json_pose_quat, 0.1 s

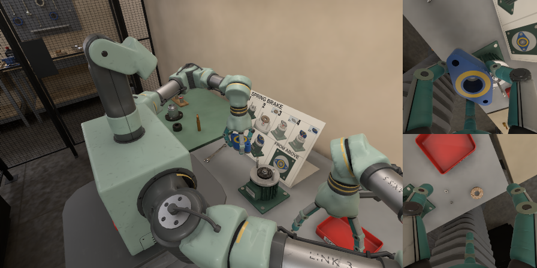R 390 -286 201, 0 0 -100, -89 -46 0, 142, tips 0 -79 147, 69 39 147, -69 40 147. L 411 106 211, 1 0 -100, 100 1 1, 56, tips 0 39 147, 30 -17 146, -29 -15 146. Base. Camera -18 -445 758, 36 74 -57, 86 -50 -10
{"right": {"position": [0.390, -0.286, 0.201], "rotation": [0.000, 0.853, -0.522, 0.002], "gripper": 0.142, "thumb": [0.000, -0.079, 0.147], "index": [0.069, 0.039, 0.147], "middle": [-0.069, 0.040, 0.147]}, "left": {"position": [0.411, 0.106, 0.211], "rotation": [0.003, 0.703, 0.711, 0.001], "gripper": 0.056, "thumb": [0.000, 0.039, 0.147], "index": [0.030, -0.017, 0.146], "middle": [-0.029, -0.015, 0.146]}, "base": [0.000, 0.000, 0.000]}

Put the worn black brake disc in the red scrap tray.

{"right": {"position": [0.400, -0.243, 0.201], "rotation": [0.000, 0.834, -0.551, 0.001], "gripper": 0.128, "thumb": [0.000, -0.073, 0.148], "index": [0.063, 0.037, 0.148], "middle": [-0.063, 0.037, 0.148]}, "left": {"position": [0.392, 0.160, 0.214], "rotation": [0.001, 0.703, 0.711, 0.002], "gripper": 0.040, "thumb": [0.000, 0.021, 0.142], "index": [0.021, -0.002, 0.141], "middle": [-0.023, -0.005, 0.142]}}
